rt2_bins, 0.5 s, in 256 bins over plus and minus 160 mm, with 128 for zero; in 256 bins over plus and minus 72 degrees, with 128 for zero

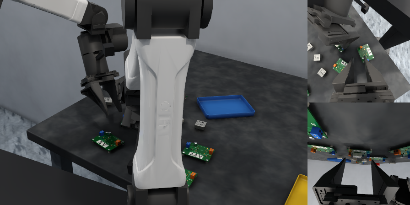R 387 -161 37, 77 5 -64, -6 100 0, 75. L 380 -53 75, -34 -44 -83, -79 61 0, 31. Camera -272 -418 520, 81 32 -49, 39 -92 4

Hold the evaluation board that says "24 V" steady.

0 127 129 114 128 128 128 0 128 128 128 128 128 128 150
